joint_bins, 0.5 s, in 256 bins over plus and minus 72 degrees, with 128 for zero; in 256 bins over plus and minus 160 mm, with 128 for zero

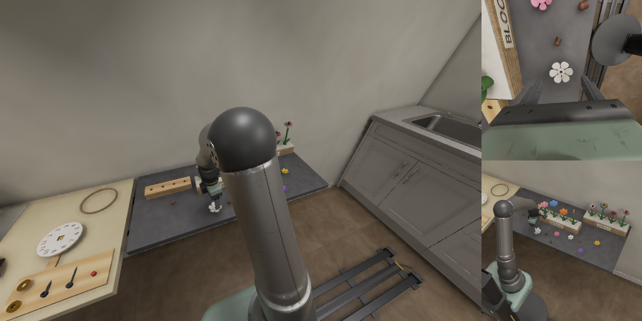R joints -20 20 -11 117 5 44 87, 472 74 79, 0 0 -100, -99 -15 0, 76. Torso joints 443. Base. Camera 13 120 665, 73 -27 -63, -35 -94 0

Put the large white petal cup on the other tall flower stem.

130 137 130 130 131 116 125 177 128 128 128 128
